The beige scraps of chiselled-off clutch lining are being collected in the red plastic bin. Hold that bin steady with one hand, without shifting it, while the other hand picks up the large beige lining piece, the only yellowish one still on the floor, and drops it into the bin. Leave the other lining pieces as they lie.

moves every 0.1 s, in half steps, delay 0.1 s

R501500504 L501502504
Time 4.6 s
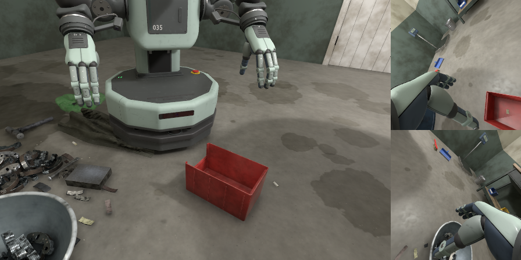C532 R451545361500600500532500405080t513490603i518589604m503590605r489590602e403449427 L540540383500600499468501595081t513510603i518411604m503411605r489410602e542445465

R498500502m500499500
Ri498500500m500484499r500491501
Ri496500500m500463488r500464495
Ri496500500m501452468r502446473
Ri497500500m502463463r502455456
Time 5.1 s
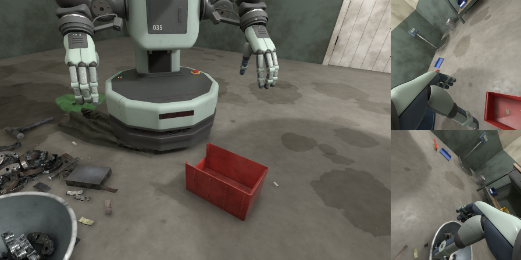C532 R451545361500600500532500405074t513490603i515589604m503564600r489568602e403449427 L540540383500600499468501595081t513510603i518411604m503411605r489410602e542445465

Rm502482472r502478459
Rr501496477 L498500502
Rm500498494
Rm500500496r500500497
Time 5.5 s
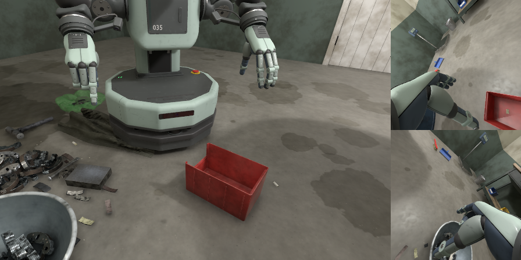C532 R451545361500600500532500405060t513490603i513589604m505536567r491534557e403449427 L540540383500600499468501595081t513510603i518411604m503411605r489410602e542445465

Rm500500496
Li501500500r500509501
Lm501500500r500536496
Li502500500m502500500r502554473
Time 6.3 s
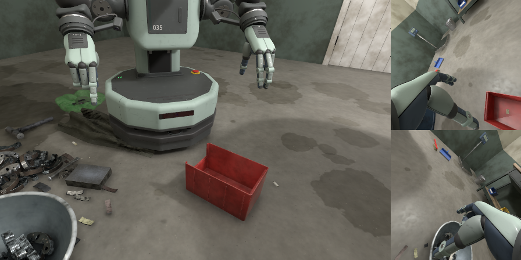C532 R451545361500600500532500405060t513489603i513589604m505536562r491534555e403449427 L540540383500600499468501595081t513510603i520411604m505411605r491467562e542445465

Li500501501r500499495
R496512503t500504501i500497501 L505512505500502500500t500497501i500506501m500504500
R492532503500502500500t500507501i500493501 L510532509500506502500t500493501i500510501m500507500
R488554502500506500500t500509499i499490498 L516554513501510504500t500490501i500511500m500510500
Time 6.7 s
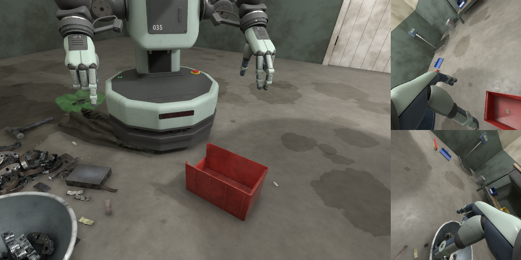C532 R450547361500600500532500405058t513491604i513587604m505536562r491534555e403449426 L541542383500600499470501595081t513509604i520416606m505412605r491466556e542446464

R484568501500508500500t500510494i500489493 L521568517501514504500t500489500m500511500
R480580501500510500500t500511489i500490489 L523580518501518504500t500489500i500506499m500511500
R478588500498512500500t500511488i500491489 L524588520499522506500t500489500i500507500m500511500
R478592500498512500500t500510491i500491493 L526592520499526506500t500489500i500510500m500512500
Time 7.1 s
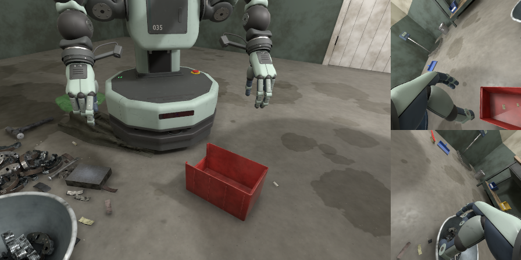C532 R447563361500600500525500403036t513505597i513572597m505536562r491534555e405456418 L545558386497600500481499598059t513496604i520426605m505425605r491466555e551452460

R478594502500512500500t500503499i500498500 L528592520501528506500t500488500i500511500m500512500
R478594502500514500500t500511498i501490497m500500498r500500498 L528588520501530508500t500494500i500502500m500502500
R478594500500516500500t500500499i500500499m500501500r501500500 L525584518501532508500t501480496i499509499m500509498r500500498
R480592499500518500500t500501498i500500498m500500501r500500501 L521578517501532508500t500501500i500502500m500502500r501500500
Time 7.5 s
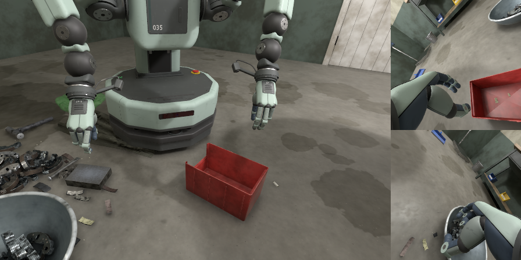C532 R442584361500600500515500401023t513514592i513564592m505536561r491534555e408469406 L551578390492600502503498600038t513485604i520435605m505436605r491466555e565466455

R478594500498518500500t500500499i500500499r500500501 L519572515501532508500t500500501i500504500m500503500
R478594500498520500500t500501499i500499500 L518566513499534508500t500494499i500505499m500504499r500500501
R480594501500522500500i500499500e529604469 L516562511499534508500t500501500i501500500m500499500
R482594501500524500500e526610475 L514558510501532508500m500499500
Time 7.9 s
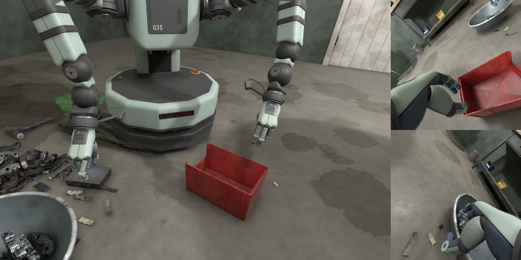C532 R438605360500600500500500400022t513515590i513564591m505536563r492534555e413486397 L556593393487599505528498596025t513478604i519441605m505441604r492466555e573482452

R482594501500526500500 L510554509501532508500
R484584501500528500500 L508546509501530506500
R488572500500526500500 L505538507501526506500
R492552501498518500500 L503528506501518504500
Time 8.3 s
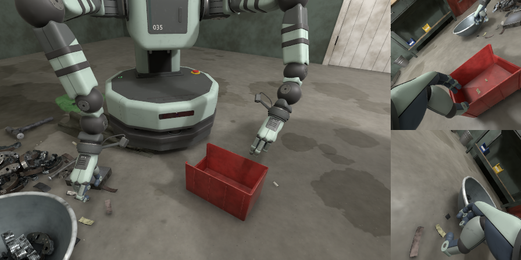C532 R434624360500600500480500402022t513515590i513564591m505536563r492534555e417506394 L558604394484598510550499587031t513482604i520439605m505439605r492466555e576495450

R496538503498512500500 L501524504500512502500
R496522501 L500514502498506502500
R498508500500502500500
R498500502
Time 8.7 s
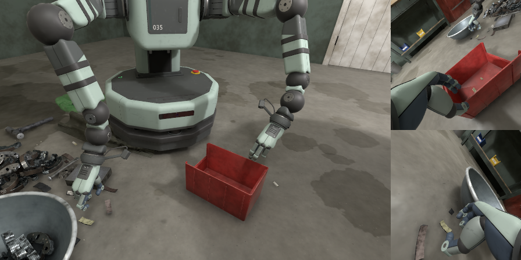C532 R433632360500600500472500404022t513515590i513564591m505536563r492534555e420515394 L558609395483598512557500582031t513482604i520439605m505439605r492466555e576503449

hold
hold
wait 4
R493512497 L498516500
R488528492 L498532498500502500500t500499500i500501500m500501500
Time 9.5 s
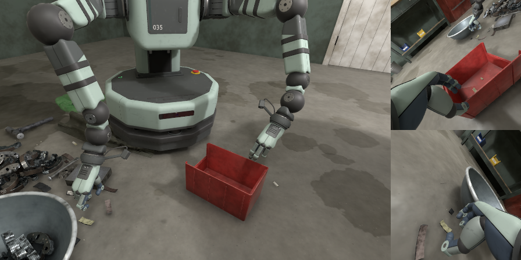C532 R433632360500600500472500404022t513515590i513564591m505536563r492534555e420515394 L558609395483598511556500583031t513482604i520439605m505439605r492466555e576503449

R486538490 L496540499t500496500i500505500m500504500
R486542490 L498538498
R487544492 L498534500i500505500m500504500
R487540494 L496526503t500497500i500505500m500504500
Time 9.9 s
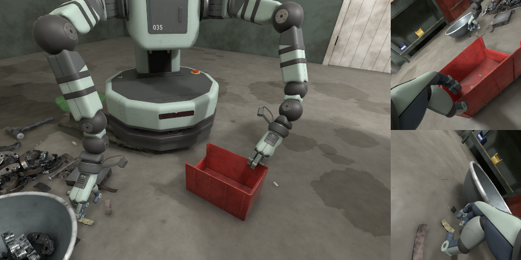C532 R430639357500600500472500404022t513515590i513564591m505536563r492534555e420522395 L558617394483598512557500582025t513479604i520442605m505442605r492466555e574511448

R491532495 L497514505t500497500i500505500m500504500
R495526497 L499502504500500498500i500505500m500504500
R495520497 Lt500497500i500505500m500504500
R493516495 L498498502t500497500i500505500m500504500
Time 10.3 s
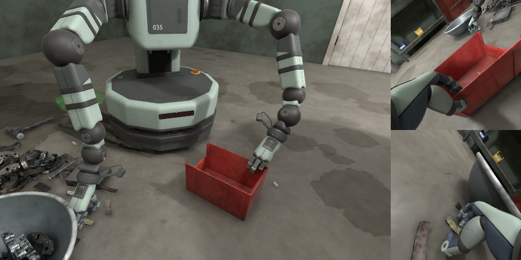C532 R428647356500600500472500404022t513515590i513564591m505536563r492534555e422530397 L558621394483598512557500582017t513476604i520448605m505446605r492466555e574515447

R493512497500500502500 Lt500497500i500505500m500504500
R498506500 Lt500497500i500505500m500504500
R498504502 Lt500497500i500505500m500504500
R499504504 Lt499496501i499505500m500504501
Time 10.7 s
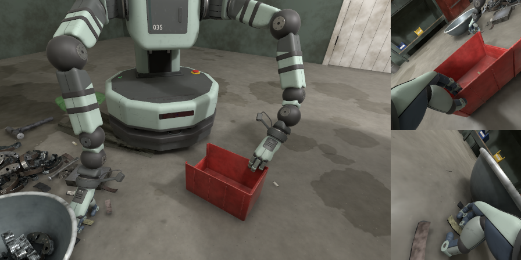C532 R428649355499600500472499404022t513515590i514563590m505536563r492534555e422533398 L558621394483598512557500582009t513473604i520453605m505451605r492466555e574515447

Rt500500501 Lt499496500m500504500
Ri499502502 Lt500495500m500505500
Ri500500502 Lt500497499i499503499m500501499
R499502504t501504500i501496501 Lt501493497i499505498m500502498r500500498
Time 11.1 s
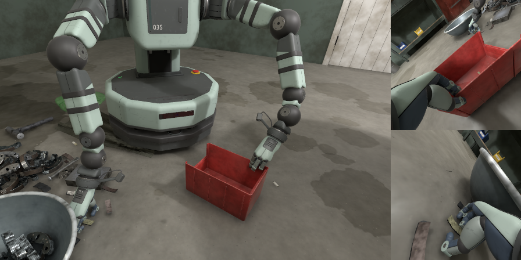C532 R428649355499600500472499404022t513515590i514563590m505536563r492534555e422533398 L558621394483598512557500582002t513470605i520457606m505456605r492466555e574515447

R499500504
Rt501504500i501495500 Lt501491497i499506498m500503499r500500497
Rt500503500i500495500
Rt500503500i500495500 Lr500500498
